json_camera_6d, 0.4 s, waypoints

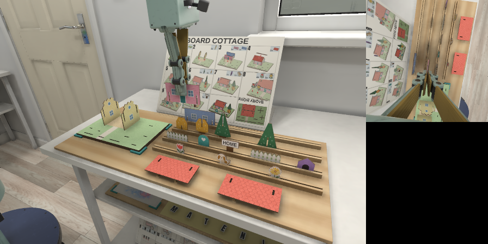R -3 -99 636, 9 88 47, -45 46 -76, 2. Base. Camera 382, -6 -88 -47
{"arm": {"position": [-0.003, -0.099, 0.636], "rotation": [0.887, 0.147, -0.439, -0.454, 0.460, -0.763], "gripper": 0.002}, "base": [0.000, 0.000, 0.000]}

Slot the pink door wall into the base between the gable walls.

{"arm": {"position": [-0.151, -0.114, 0.642], "rotation": [0.888, 0.168, -0.428, -0.455, 0.449, -0.769], "gripper": 0.000}, "base": [0.000, 0.000, 0.000]}
